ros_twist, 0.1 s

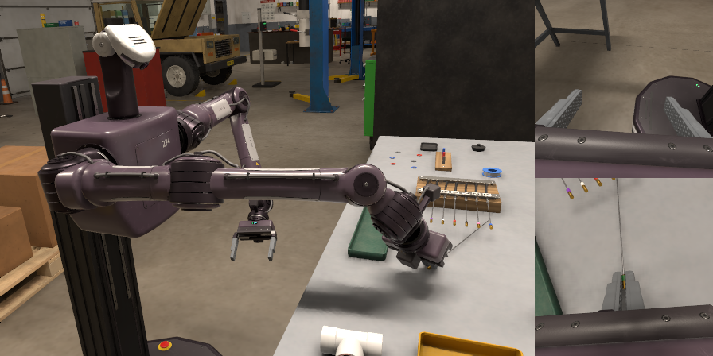R 772 -37 868, 31 61 -73, 90 -44 0, 5. L 264 230 654, 15 -87 -47, -99 -12 -10, 110. Camera 755 -873 1343, -34 88 -34, 94 34 -5

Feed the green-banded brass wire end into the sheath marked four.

right_twist: {linear: {x: -0.003, y: 0.002, z: 0.009}, angular: {x: -0.01, y: 0.00, z: 0.05}}
right_gripper: {position: 0.000}
left_twist: {linear: {x: 0.000, y: 0.000, z: 0.000}, angular: {x: 0.00, y: 0.00, z: 0.00}}
left_gripper: {position: 0.110}
